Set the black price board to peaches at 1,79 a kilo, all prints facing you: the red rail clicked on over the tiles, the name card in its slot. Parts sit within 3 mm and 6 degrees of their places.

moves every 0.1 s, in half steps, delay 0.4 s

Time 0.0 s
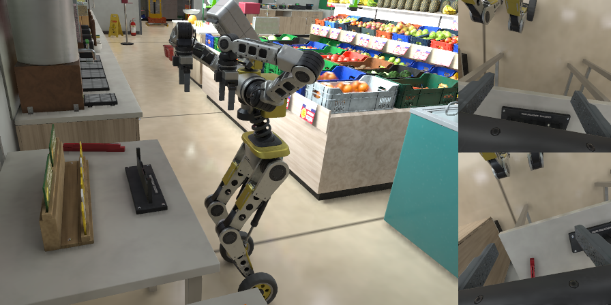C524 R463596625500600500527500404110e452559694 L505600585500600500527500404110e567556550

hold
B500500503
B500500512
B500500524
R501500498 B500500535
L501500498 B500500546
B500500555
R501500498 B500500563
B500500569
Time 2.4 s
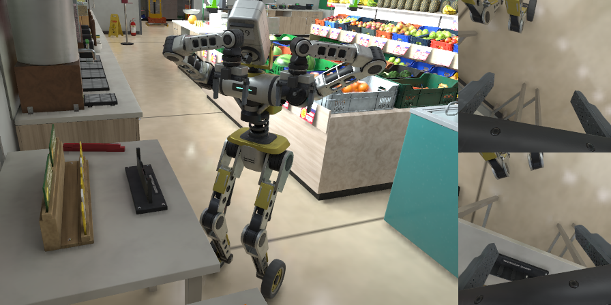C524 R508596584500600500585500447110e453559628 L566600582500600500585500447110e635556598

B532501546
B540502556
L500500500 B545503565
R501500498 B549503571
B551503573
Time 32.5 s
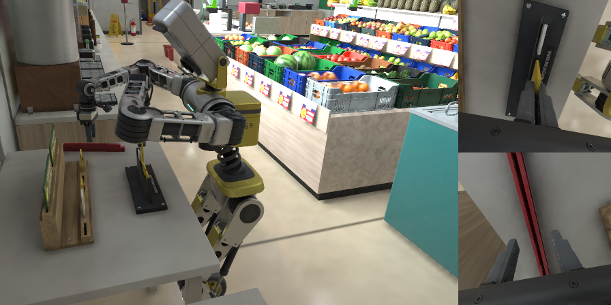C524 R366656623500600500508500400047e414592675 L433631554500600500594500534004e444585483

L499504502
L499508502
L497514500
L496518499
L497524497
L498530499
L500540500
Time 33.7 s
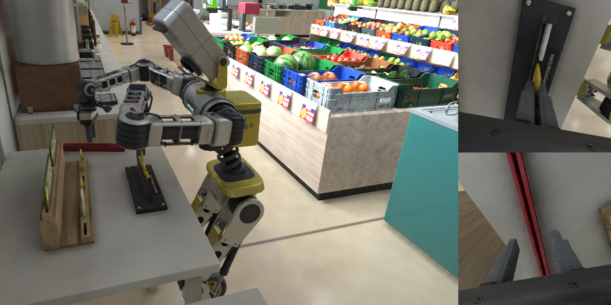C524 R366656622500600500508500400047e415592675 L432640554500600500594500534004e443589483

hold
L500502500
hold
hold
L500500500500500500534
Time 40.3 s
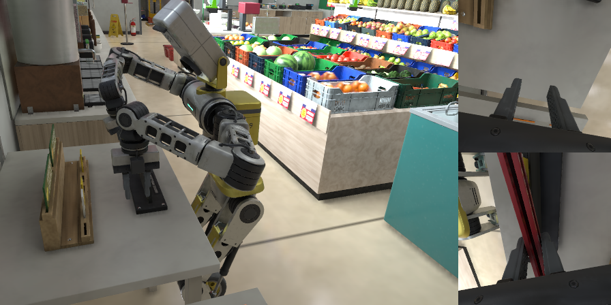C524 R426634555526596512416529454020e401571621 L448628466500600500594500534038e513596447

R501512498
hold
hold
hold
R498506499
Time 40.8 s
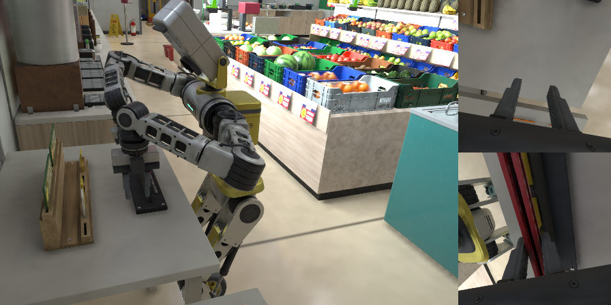C524 R434639547531595508411532467020e402573611 L448628466500600500594500534038e513596447

R498512499
R501510496
R503506493
R502504494504500501500
R501504498506500502500
R506502499
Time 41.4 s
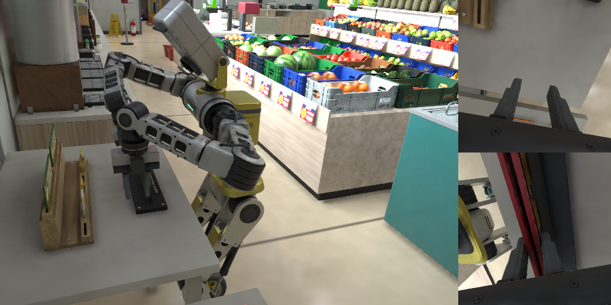C524 R434640546531595508411532467020e401574611 L448628466500600500594500534038e514596447

R510500503499500502500
R510500503494500513500e509474505
R506500502489500527500
R506502502488500531500
R505506504489500530500
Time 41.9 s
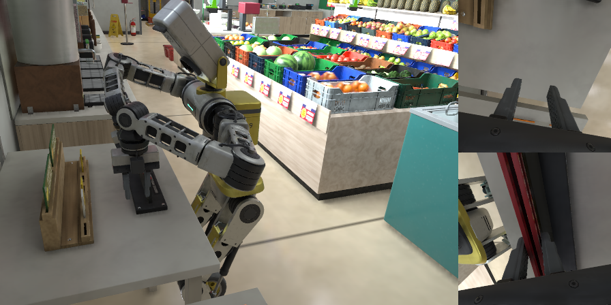C524 R434642546530595511411532468020e402574608 L448628466500600500594500534038e514596447

R503510503492500522500
R500514500496500515500
R499520502
R499522502
R499522502500500500500
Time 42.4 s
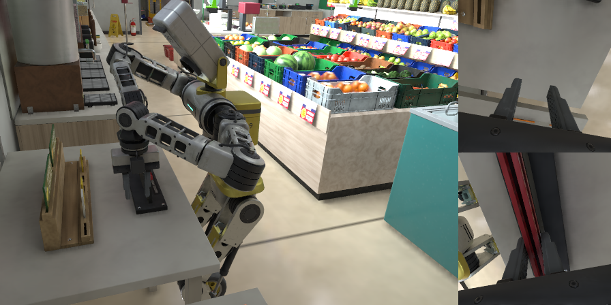C524 R435643546507600502406507466020e406565609 L448628466500600500594500534038e513596447

hold
R500510500
R500496500
R500494500
hold
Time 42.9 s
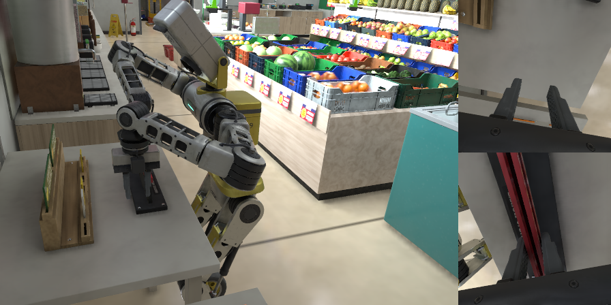C524 R435645546500600500406500466020e407563607 L448628466500600500594500534038e513596447

hold
hold
R500500500
hold
hold
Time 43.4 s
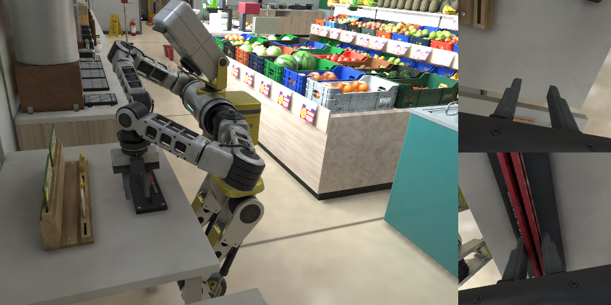C524 R435645546500600500406500466020e407563607 L448628466500600500594500534038e513596447

hold
R500500500500500500525
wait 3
R500498500
R500478500
R499452502
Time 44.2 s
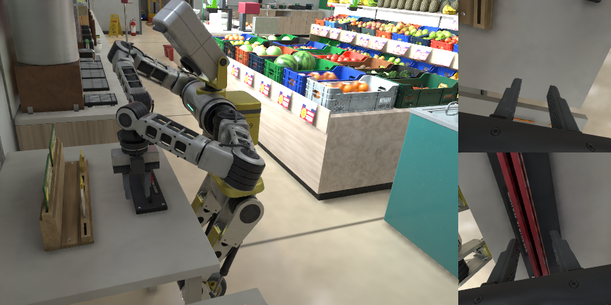C524 R435645546500600500406500466045e407563607 L448628466500600500594500534038e513596447

R490428502
R478414502
R447428506
R418454509
R402470511
R397474510500500500497e491510527
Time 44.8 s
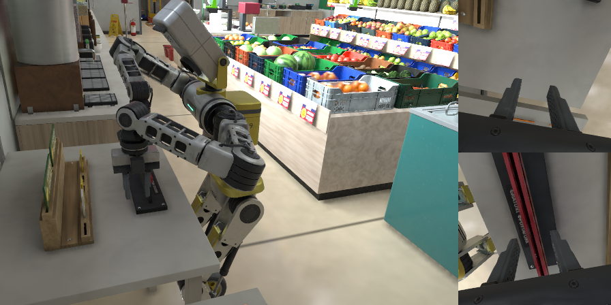C524 R433632546500600500406500466045e408560611 L448628466500600500594500534038e513596447

R397476510
R396474511
R396474511502500501500
R397474510
R398474508
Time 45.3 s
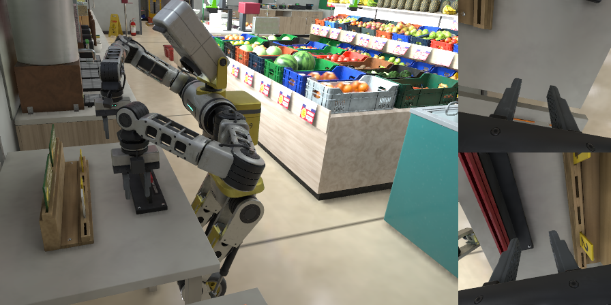C524 R410621549500600500406500466042e406560620 L448628466500600500594500534038e513596447

R397474510
R397474510
R400476509
R414478508
R431484506
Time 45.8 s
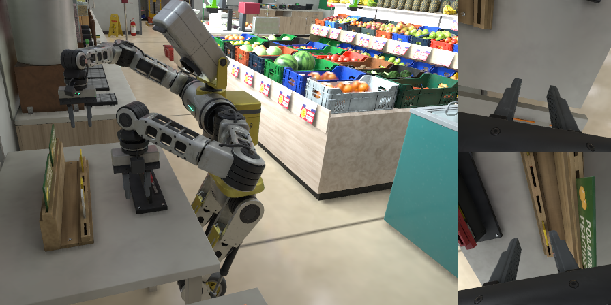C524 R381613552501600500406501466042e404564620 L448628466500600500594500534038e513596447

R456488503
R477494500
R490498500
hold
hold
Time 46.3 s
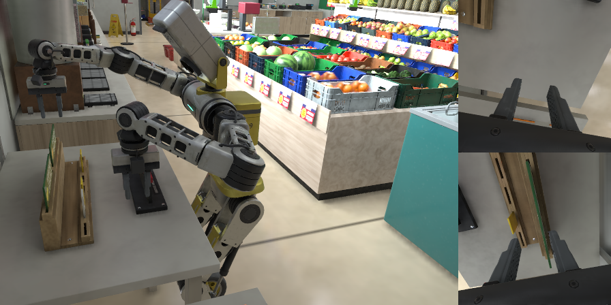C524 R358607554501600500406501466042e404568608 L448628466500600500594500534038e513596447

hold
R500520497500500500497
R500544497500500500493
R500568500
R500580500
R500572500e488520518
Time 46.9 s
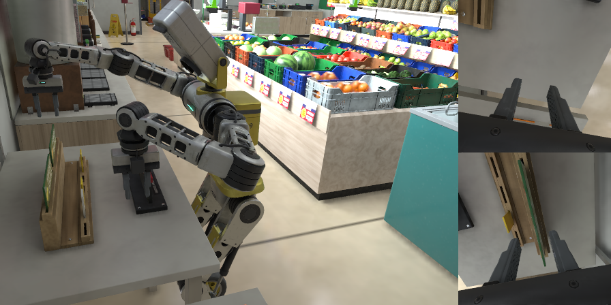C524 R356607554500600500406500466042e405569605 L448628466500600500594500534038e513596447

R500552500
R500530500
R500518500
hold
hold
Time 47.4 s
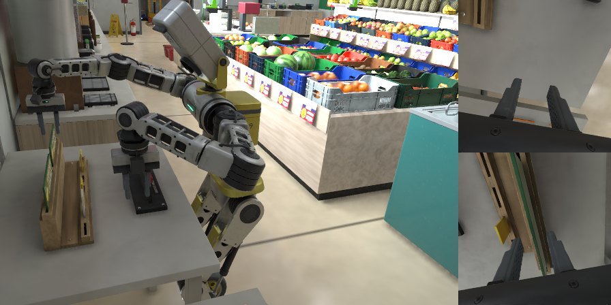C524 R356624554500600500406500466035e401575610 L448628466500600500594500534038e513596447

hold
R500500500500500500466
hold
hold
hold
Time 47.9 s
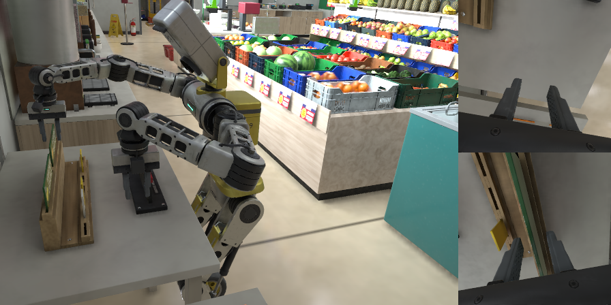C524 R356629554500600500406500466035e400577611 L448628466500600500594500534038e514596447

R500488500
R500466500
R513446497
R532438495
R558450495
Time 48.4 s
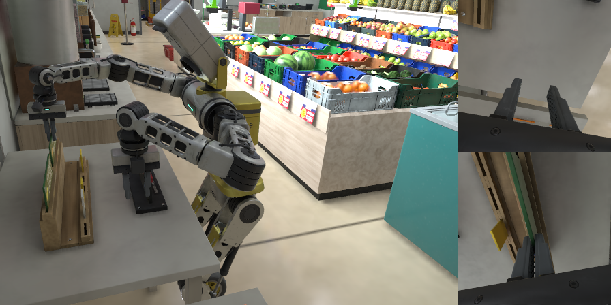C524 R356629554500600500406500466004e400577611 L448628466500600500594500534038e514596447

R583476492
R600496491
R604502492
R604502492e511474524
R604502489
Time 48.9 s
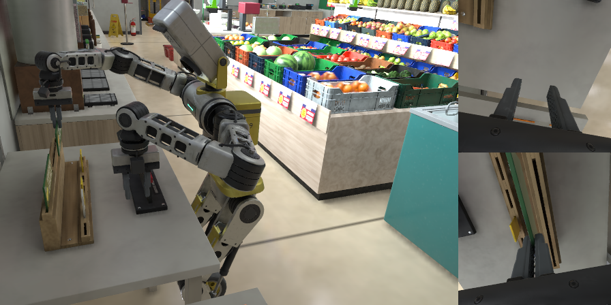C524 R366616553499600500406500466004e402570613 L448628466500600500594500534038e514596447

R604500489
R604500489
R604502489
R604502489e517474488
R603502490
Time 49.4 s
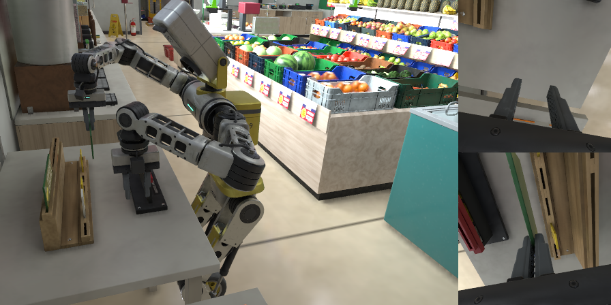C524 R394616550499600500406499466004e405563621 L448628466500600500594500534038e513596447

R603500490
R589506492
R565516493
R538520494
R517516498
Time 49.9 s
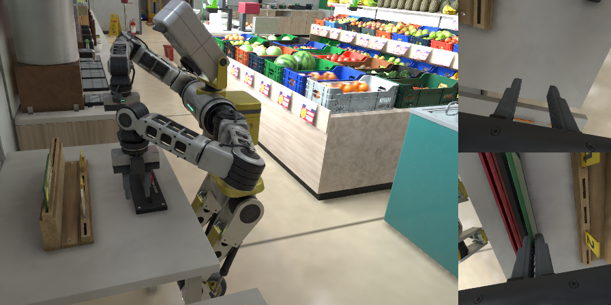C524 R422617548499600500406500466004e409556619 L448628466500600500594500534038e513596447

R503510500
hold
hold
hold
R500502500
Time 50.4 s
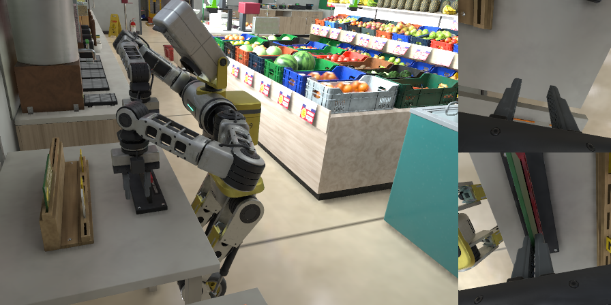C524 R435621546500600500406500466004e411554613 L448628466500600500594500534038e513596447

R500506500
R500512500
R500514500
R500516500
R500518500
R500514500
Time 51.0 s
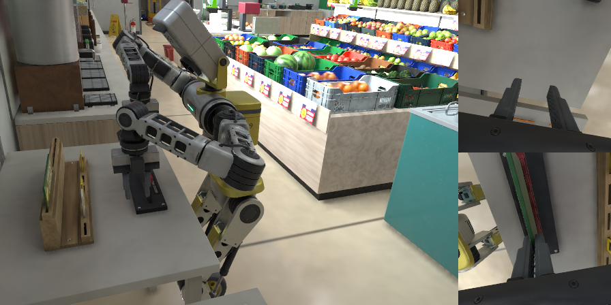C524 R435622546500600500406500466004e411555613 L448628466500600500594500534038e513596447

R500508500
hold
hold
R500500500500500500534
hold
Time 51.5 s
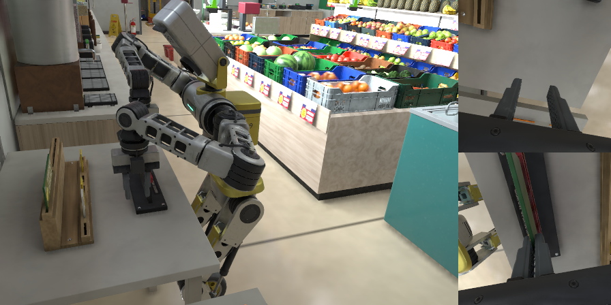C524 R435626546500600500406500466004e410556612 L448628466500600500594500534038e513596447

hold
hold
R500496500
R500478500e509486505
R502456501500500500505
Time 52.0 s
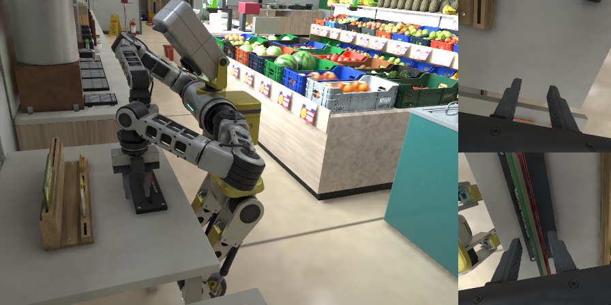C524 R435626546500600500406500466038e410557612 L448628466500600500594500534038e513596447

R501432508
R498418522500500500522
R494432552
R493456576500500500512
R494476575
R496486556500500500503e505500558
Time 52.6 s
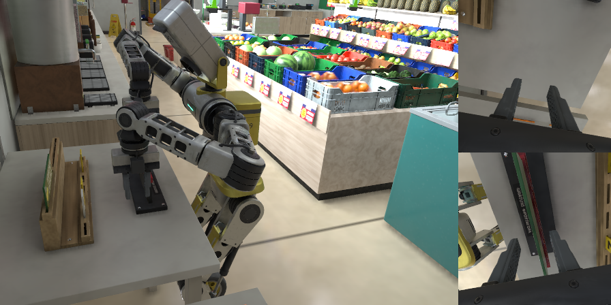C524 R435617547500600500406500466043e412553615 L448628466500600500594500534038e513596447

R498492534
R498496519
R498498509503500500500
hold
hold
